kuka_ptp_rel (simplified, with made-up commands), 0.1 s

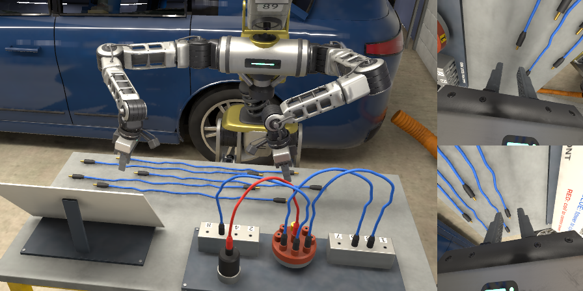R joints 100 72 -108 107 78 -92 -51, 399 -412 137, -3 -27 -96, 100 -7 -1, 28. L joints 106 19 -115 103 100 -83 -5, 394 96 134, -2 26 -97, -100 -10 0, 28. Torso joints 464. Base. Camera 1454 17 970, -81 -10 -57, -12 99 0

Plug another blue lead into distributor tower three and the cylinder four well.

R: PTP_REL {A1 -1.03, A2 1.00, A3 -1.27, A4 0.89, A5 -4.17, A6 0.00, A7 -0.40}
L: PTP_REL {A1 -0.61, A2 -3.36, A3 -1.44, A4 -1.00, A5 -0.57, A6 -1.33, A7 0.26}
L: GRIP(28.7)
SET_torso({t1 1.9})
